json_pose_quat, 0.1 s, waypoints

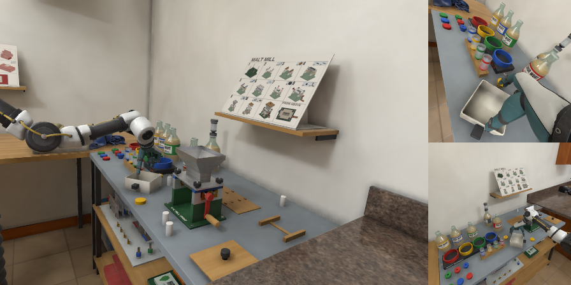R 606 -334 94, -5 15 -99, 89 45 2, 96, tips 15 -9 124, 23 101 125, 7 103 125, -10 40 67, -21 39 61. Base. Camera -49 -1251 471, 75 62 -22, 65 -76 8
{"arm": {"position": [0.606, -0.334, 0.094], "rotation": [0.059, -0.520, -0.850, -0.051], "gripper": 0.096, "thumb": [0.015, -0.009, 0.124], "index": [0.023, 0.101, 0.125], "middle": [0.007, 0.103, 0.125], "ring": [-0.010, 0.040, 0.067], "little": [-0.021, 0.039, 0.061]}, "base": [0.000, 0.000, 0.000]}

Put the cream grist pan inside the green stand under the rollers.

{"arm": {"position": [0.602, -0.336, 0.114], "rotation": [0.073, -0.560, -0.824, -0.045], "gripper": 0.075, "thumb": [0.015, 0.002, 0.124], "index": [0.024, 0.088, 0.125], "middle": [0.007, 0.090, 0.125], "ring": [-0.009, 0.040, 0.067], "little": [-0.021, 0.039, 0.059]}, "base": [0.000, 0.000, -0.001]}
